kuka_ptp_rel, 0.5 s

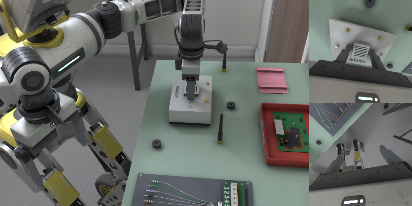R joints 131 60 -95 124 -56 103 -113, 301 -221 213, 0 0 -100, 0 -100 0, 110. L joints 85 66 -75 129 -85 99 -91, 334 241 71, 0 0 -100, 44 -90 0, 58. Torso joints 284. Base. Camera 733 -459 725, -46 60 -66, 82 56 -7

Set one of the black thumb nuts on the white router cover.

L: PTP_REL {A1 5.32, A2 -1.41, A3 0.29, A4 -7.13, A5 3.30, A6 3.69, A7 15.41}
